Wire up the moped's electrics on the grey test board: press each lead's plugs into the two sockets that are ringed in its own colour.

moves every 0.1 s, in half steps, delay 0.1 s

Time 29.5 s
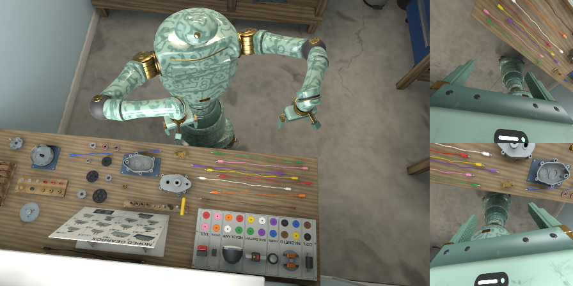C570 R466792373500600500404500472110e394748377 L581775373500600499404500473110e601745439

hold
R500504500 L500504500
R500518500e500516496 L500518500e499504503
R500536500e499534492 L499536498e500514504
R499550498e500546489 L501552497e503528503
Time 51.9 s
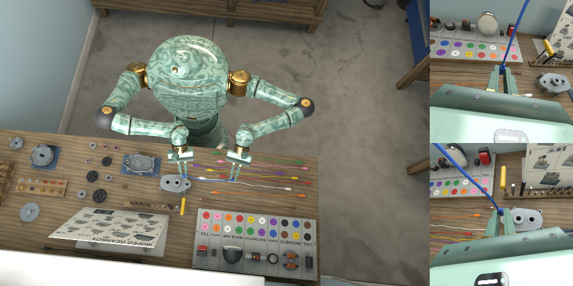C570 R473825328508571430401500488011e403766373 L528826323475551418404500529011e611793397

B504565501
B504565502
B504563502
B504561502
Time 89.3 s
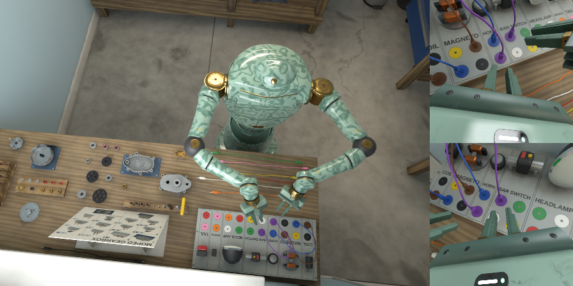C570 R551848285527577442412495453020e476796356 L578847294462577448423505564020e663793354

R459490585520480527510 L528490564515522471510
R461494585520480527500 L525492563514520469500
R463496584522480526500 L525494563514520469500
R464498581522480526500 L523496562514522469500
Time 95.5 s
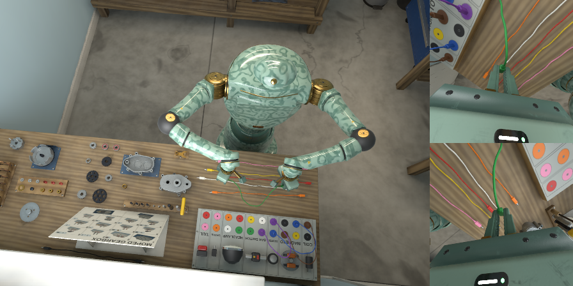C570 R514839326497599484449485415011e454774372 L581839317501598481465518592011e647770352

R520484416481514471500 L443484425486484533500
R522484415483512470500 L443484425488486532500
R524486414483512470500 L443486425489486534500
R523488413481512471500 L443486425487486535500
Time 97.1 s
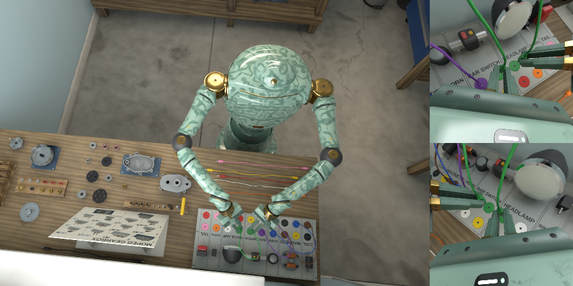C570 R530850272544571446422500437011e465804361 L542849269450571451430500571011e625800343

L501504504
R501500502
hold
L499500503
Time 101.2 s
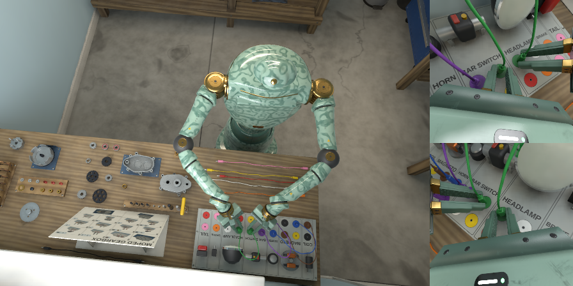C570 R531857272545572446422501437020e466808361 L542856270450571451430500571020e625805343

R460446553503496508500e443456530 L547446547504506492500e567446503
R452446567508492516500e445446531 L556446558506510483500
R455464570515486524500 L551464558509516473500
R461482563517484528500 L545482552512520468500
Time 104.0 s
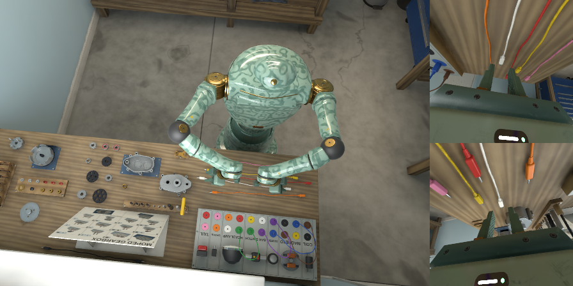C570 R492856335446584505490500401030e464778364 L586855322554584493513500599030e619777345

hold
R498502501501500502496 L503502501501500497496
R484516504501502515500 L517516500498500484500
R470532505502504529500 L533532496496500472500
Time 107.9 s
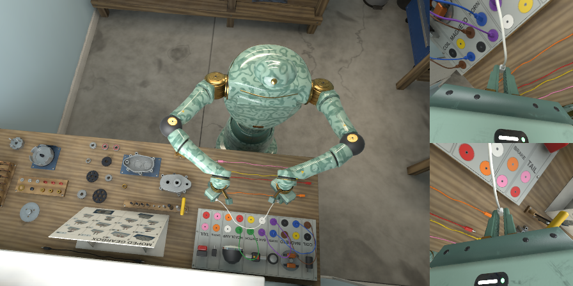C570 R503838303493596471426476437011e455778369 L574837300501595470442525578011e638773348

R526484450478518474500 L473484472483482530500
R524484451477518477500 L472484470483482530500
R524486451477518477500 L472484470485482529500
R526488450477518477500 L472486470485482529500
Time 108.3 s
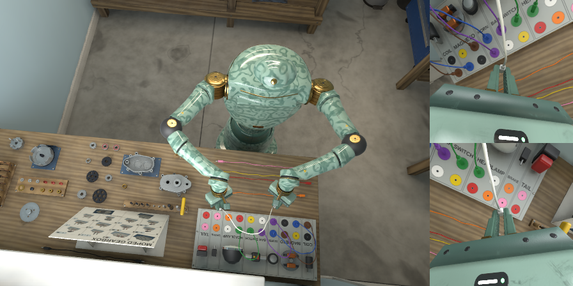C570 R508835292505590457415481451011e456781368 L568834294486590458427519566011e640775348

R524488451478518476500 L469488469483480530500
R524490451478518476500 L471490468482480528500
R526494450477516477500 L472492470484482527500
R526504450477516477500 L472502470485482529500
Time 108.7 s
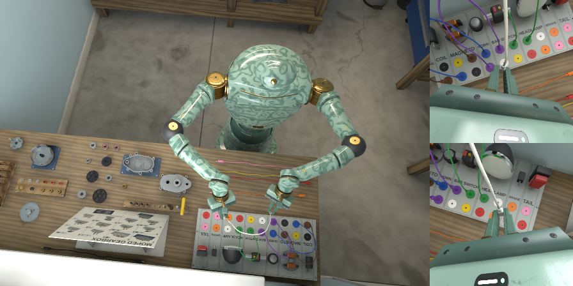C570 R513833283512582445407489464011e457784367 L562832288477582447417511555011e640777347

R526518454479516478500 L473518472484482527500
R516544469486512484500 L480544482488488519500
R506570487491506493500 L492568495
R502574499 L498574501
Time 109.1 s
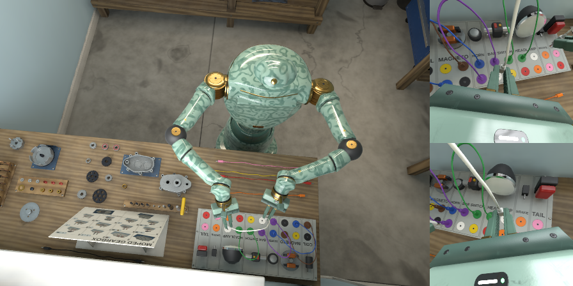C570 R517839273517571432403500475011e459794364 L557838282469571437410500544011e639786345

R501562504 L501560502
R501538504 L501536502
R501518502 L501518502
hold
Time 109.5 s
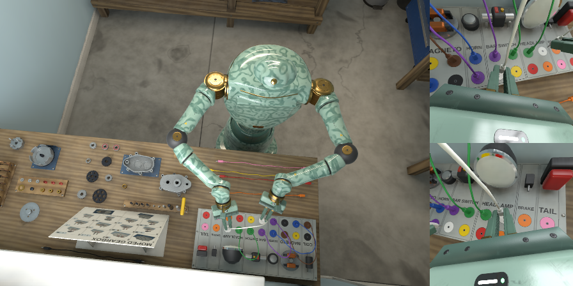C570 R518850273517571431403500476011e460799364 L557849282469571436410500544011e638792344

hold
hold
hold
R499510503502500499500 L503508501
R497518503 L504518500e500506500
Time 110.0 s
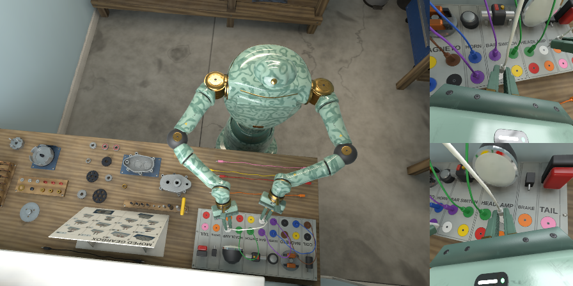C570 R517850273517571431403500476011e460799363 L557849282469571436410500544011e638793344

R499520503 L504520500e500508500
R498516501 L503516501e500506500
R501512502 L501512502
R501508502 L499510503
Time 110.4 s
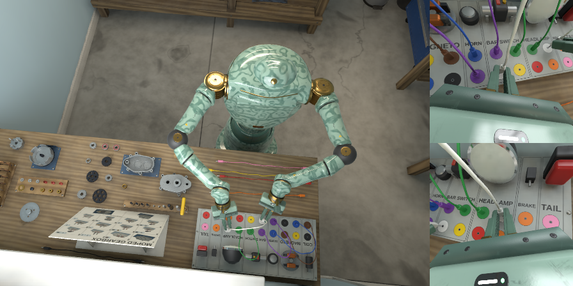C570 R517854273517571432403501476011e460801364 L558853282469571436410500544011e638794344

R500506500 L501508502
R500508500 L501508502
hold
hold
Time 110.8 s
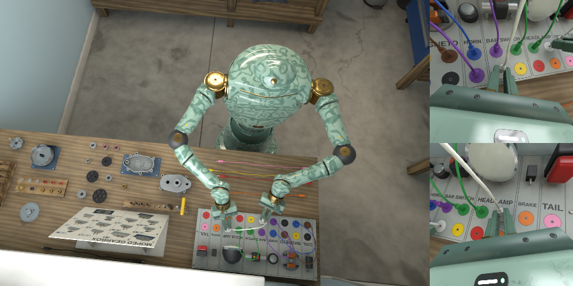C570 R517855273517571432403501476011e460802363 L557854282469570436410500544011e638795344

hold
hold
L500514500
L499526498
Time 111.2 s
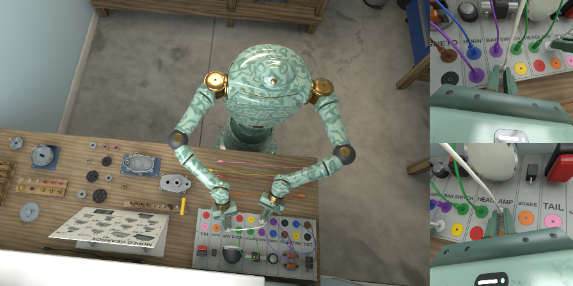C570 R517856273518571432403501476011e460802363 L557855282469570436410500544011e638795344

L499530498
R500502500 L499528496
R500514500e501498497
R501526497 L500528496504498499500
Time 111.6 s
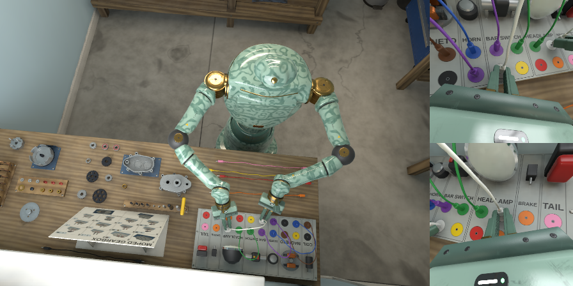C570 R517856273517570431403500476011e461802363 L557857282468569435410500544011e638798344

R501532497 L501522497
R500530496 L499518498
R500528496 L500510500
L500504500
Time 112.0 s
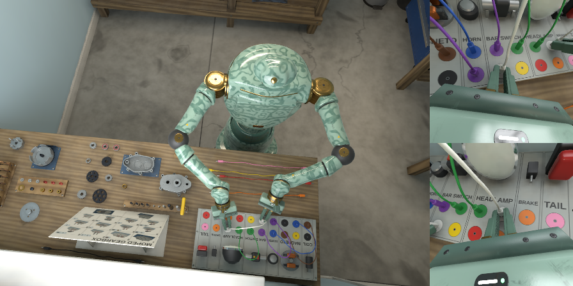C570 R517858273518570430403501476011e461803363 L557857282469569435410500543011e638798344

R499524498 L500500500
R499518498 L501498502
R498510501
R498504501 L501498502
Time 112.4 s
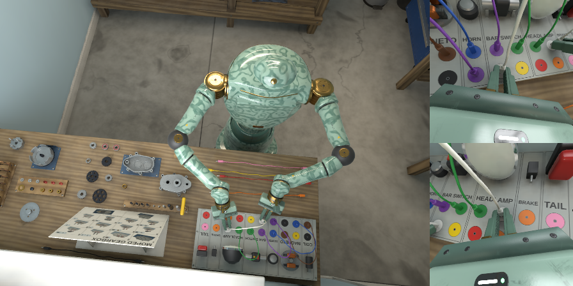C570 R517858273518570431403501476011e460803363 L557857282469570436410500543011e638797344

R498502501
R501498502
R501498502503500501500
hold
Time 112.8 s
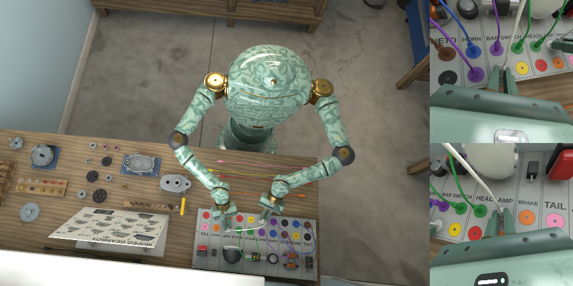C570 R517858273518571432403501476011e460802363 L557857282469570436410500543011e638797344

hold
R501498502500500500510 L501498502500500500510
R499498503500500500509 L501498502500500500509
hold
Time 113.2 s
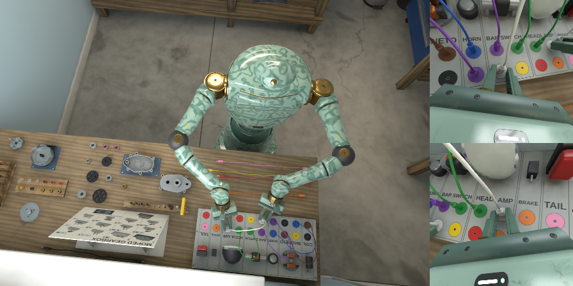C570 R517858273518571432403501476021e460802363 L557857282469570436410500543020e638797344

hold
R500494506 L504494505
R493470532503496503500 L517470530503504497500e524466506
R486444561507492508500 L535444553505508492500
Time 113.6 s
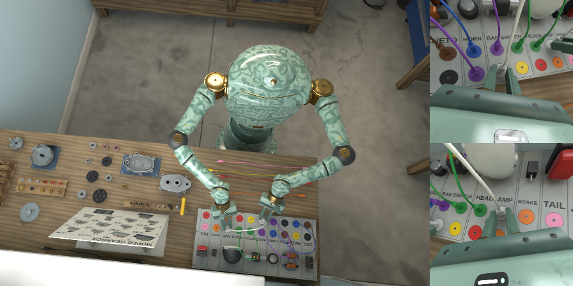C570 R517857274518572432403501476020e460802363 L558856283469571436410500543020e639797344

R486446567512486515500 L542446557509514484500
R491466557518480521500 L543466546514518476500
R494486541522478524500 L541486530518522472500
R494492536522478524510 L539492524517522470510
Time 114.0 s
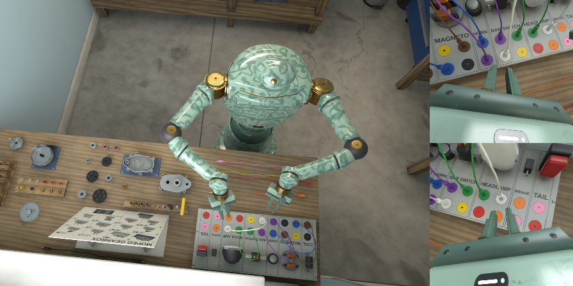C570 R514847287515581443408491463020e454792368 L568847293473580447417509555020e647784348

R496494536522476524500 L536492523517522470500
R495494534522476524500 L536492523518522472500
R497496531522476526500 L535496521518522472500
R496498529522478526500 L537498518518522472500
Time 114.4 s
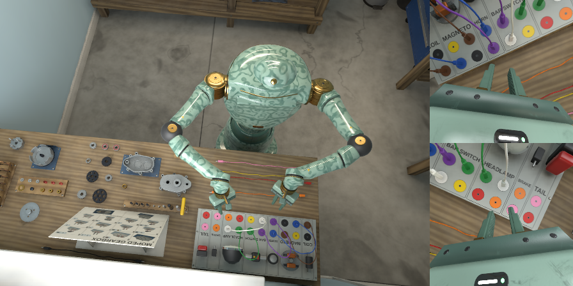C570 R513847293510589456417483447030e455788367 L574845297482589459428516567030e648779349

R496498529522478524500 L535498519517524470500
R497498531522478524500 L533498520515522471500
R496498529522478524500 L533500520516522473500
R498500529522476524500 L534502517518522472500
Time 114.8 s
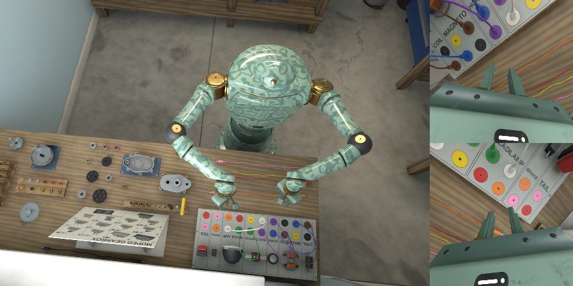C570 R512846299499596471430478432030e459784365 L581845301495596471444521580030e647776349

R497502527522476524500 L534502517518522472500
R495504527520478525500 L532502518515522471500
R496506529520478527500e535484485 L532504518515522471500
R495506527520478525500e535486485 L532506518515522471500
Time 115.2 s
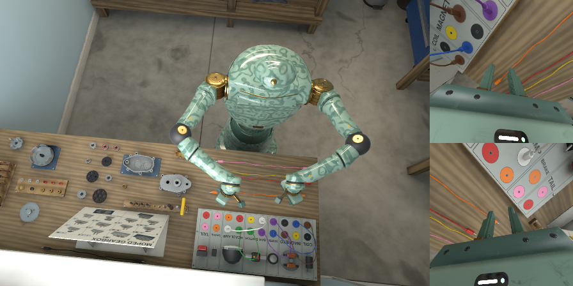C570 R511847306484598485449479416030e467780361 L589846305513598484464520591030e643775349

R497508527522478524500e535492485 L531510516516522473500
R497512527522478524500e537496484 L530512517516522473500
R496514525522476524500 L530514517517522470500
R498516524520476525500 L528516518517522470500
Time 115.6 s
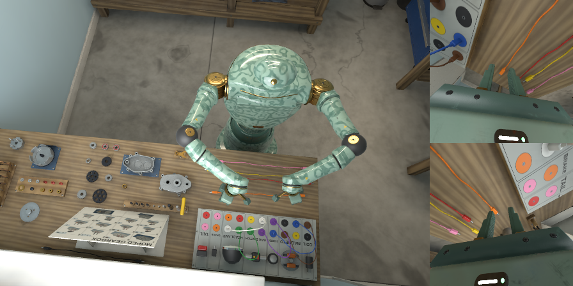C570 R510850311468595496468485406030e474779359 L596849309531595491483514598030e638774348

R496520525520478525500 L527518516516522473500
R496520525520478525500 L527520516516522473500
R498518522520478525500 L527520516514520474500
R499516520518480521500 L522518513513518476500
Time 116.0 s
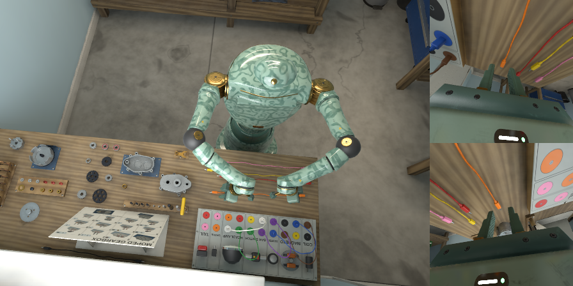C570 R509854315452588502486495401030e482781356 L601853312548588496501505600030e633776346

R499512515511488513500 L516510509509512484500
R499506509505494507500 L508504505505506492500
hold
hold
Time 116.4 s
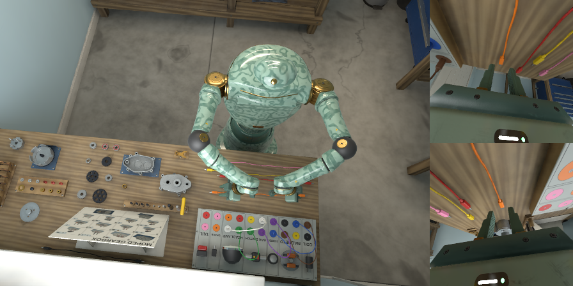C570 R509856317446584504492499400030e484782355 L603855313554584497507500600030e631777345

R500500500500500500500
hold
R496502501501500502496 L503502501499500496496
R482514502501498515500 L517516500498500484500
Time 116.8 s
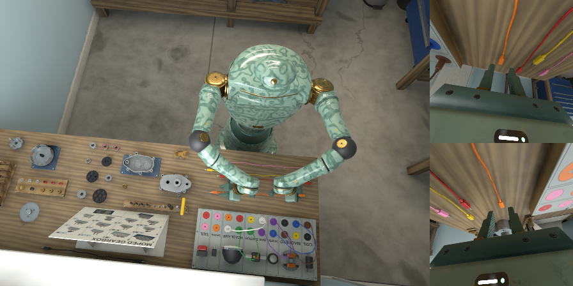C570 R509856317446584504492499400028e485782355 L603855313554584497507500600029e631778345

R467530504502494529500 L533530498499498473500e471526491
R467536502502494529500 L533536498499498473500e481542490
R475530503501496521500 L527532499499498479500
R485522501500498513500 L517524500498498488500
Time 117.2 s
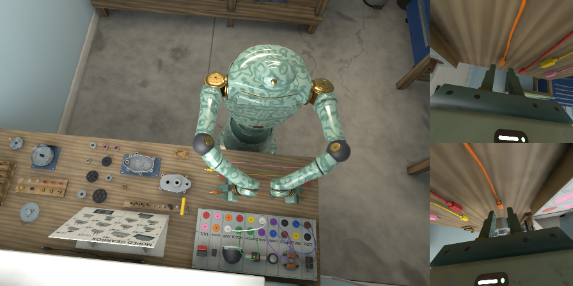C570 R503863317431573503496500400026e489786353 L610862312569573497505499600026e626784344

R490518502500498506500 L510518503498500494500e499522496
R494518502 L505516502e509528497
R497516503 L504518500e508524497
R498510501 L502510499500500500500e504514499
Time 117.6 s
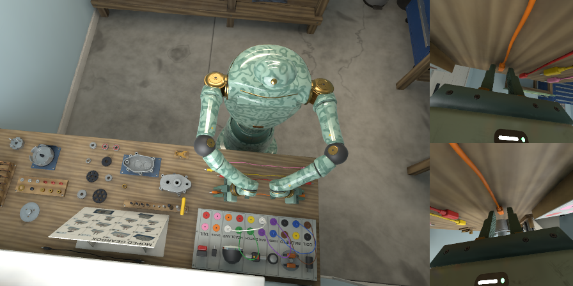C570 R501867318429571502497500400026e490789352 L611865312570571497505500600026e627789343

R498504501
R498504501500500500474 L501502502500500500474
hold
hold
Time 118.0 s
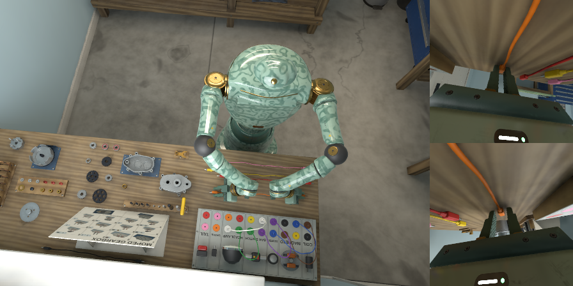C570 R501867318429571503496500400011e490790352 L611866312571571496505500600011e627790343

hold
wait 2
R499480492491508488500 L482480496496492512500
R501458485483514476500 L463458492490486525500
R500442483478518470500 L454444491486484531500
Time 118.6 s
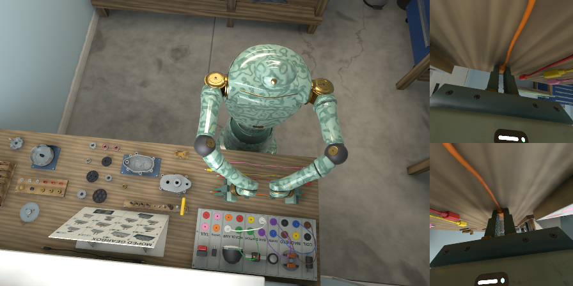C570 R501864317433574502493497400011e486786354 L609863311567574497502503600011e628786343

R501444487481518471500 L453446494484484531500
R502448482481518471500 L450450491484484531500
R501452480481518473500 L446454488486484531500
R500456477481518471500 L444458487486484531500
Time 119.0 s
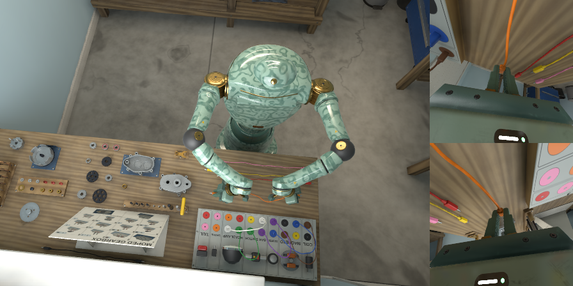C570 R502854314448585499480487403011e478780357 L600854310551586495490512599011e631781345

R502460476481518471500 L441460485486482531500
R502466471481518471500 L437466485486482531500
R502470470481518473500 L434470482486484531500
R502474470480518473500 L431474481484484531500
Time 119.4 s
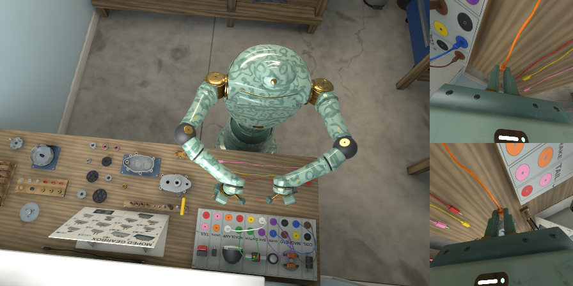C570 R502846308466594492464480409011e469777361 L588846307532594491475518595011e632777346

R501476468479518472500 L429476481484484531500
R501478468481518471500 L427478480484484531500
R500480466481518471500 L424478479486484531500
R502480465479518472500 L424480479486484531500
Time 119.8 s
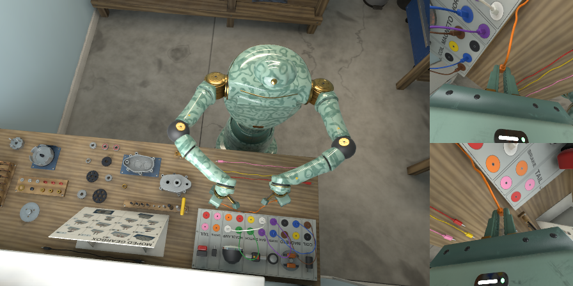C570 R502841301484597483448477418011e463778364 L573840303512598483460521589011e629777345

R502480465479518472500 L424482479484484531500
R502482465479518472500 L424482479484484531500
R501484463481518473500 L423482477484484531500
R501484463481516471500 L421484478484484531500
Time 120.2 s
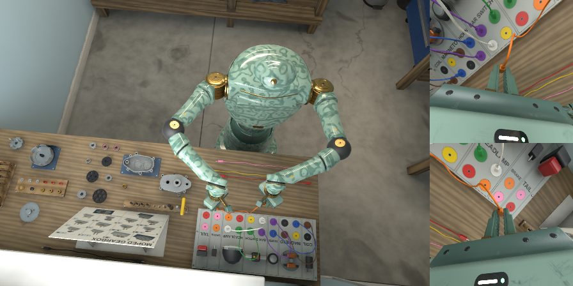C570 R503837294501595470433478429011e457781367 L557837298494596473445519581011e625778345

R501484463479516472500 L421486478484484531500
R501486463479518472500 L421486478484484531500
R501486463479518472500 L421486478484484531500
R501490463479518472500 L421490478484486531500
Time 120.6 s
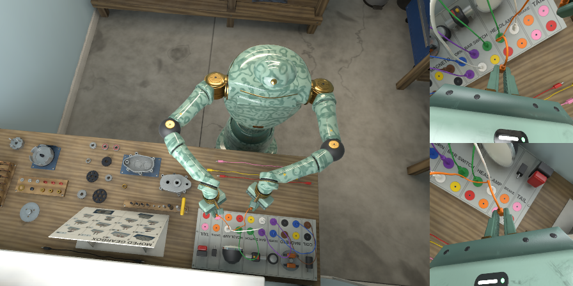C570 R503834286516588456421485441011e453785369 L541833293477589461432514572011e619781344

R501492463480518473500 L421492478484484531500
R502500465480518473500 L421500478484484531500
R503512467481516473500 L425514481485486529500e455524504
R502542476487510481500 L448544487489490521500e467534502
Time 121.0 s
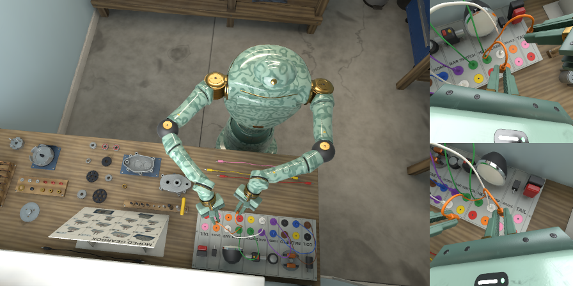C570 R504833278525577442411494454011e450790371 L524832288463578449422505562011e611785344

R500568489492506490500 L476570494493494511500e480542499
R501576497 L495576498
R501564502 L501564502
R501538502 L501540504
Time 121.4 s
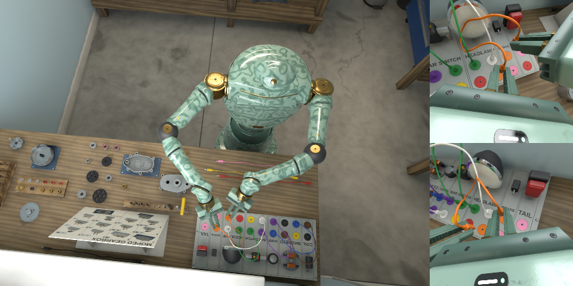C570 R504845274529571435409500459011e450798371 L517844286459571443419500558011e606793344

R501516502 L501520504
R501504502
hold
hold
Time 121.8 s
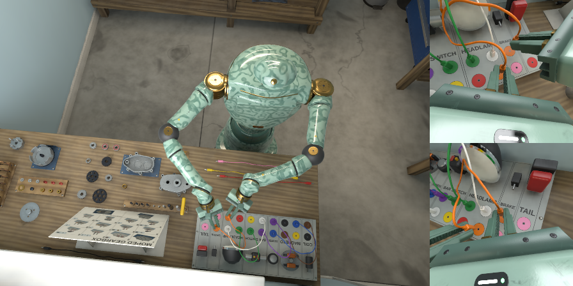C570 R504850274529571435409500459011e450800371 L517850286459571443419500558011e605796344

hold
hold
hold
hold
R501508502 L500508500
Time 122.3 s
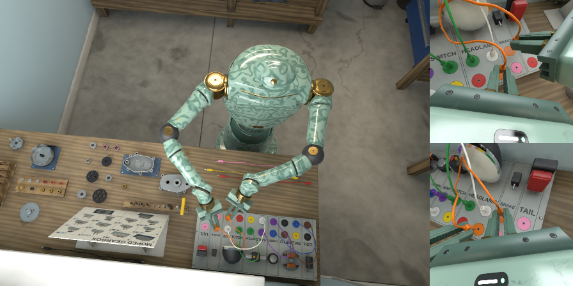C570 R504850274529571435409500459011e450800371 L517850286459571443419500558011e605796344

R500516500502500499500e505500496 L501516502
R500518500 L501518502
R502512499 L501512502
R501512502 L501510502
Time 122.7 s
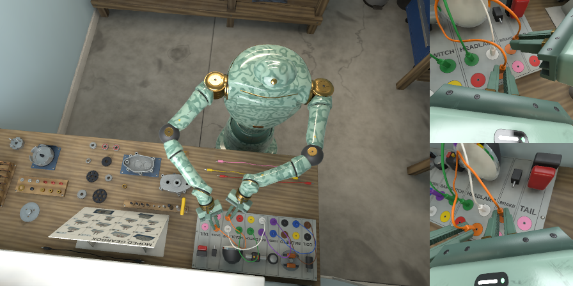C570 R504854274529571436409501459011e451801370 L517853286459571443419500558011e605798344

R501510502 L500510500
R501510502 L500508500
R501510502 L500508500
R500512500
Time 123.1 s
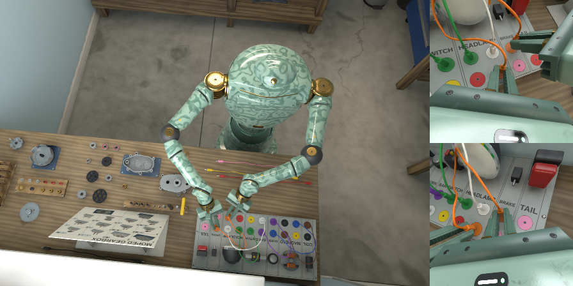C570 R504855274529571436409501459011e451802370 L517854286459571442419500558011e605799345

hold
R500506500
hold
L500506500
L500518500
L499530498
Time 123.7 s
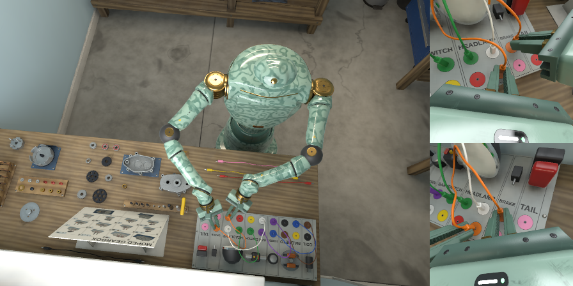C570 R504855274529571436409501459011e451802370 L517854286459570442419500558011e605800345

L497532497
R502508499 L497534497
R501520497 L497530497
R501532497
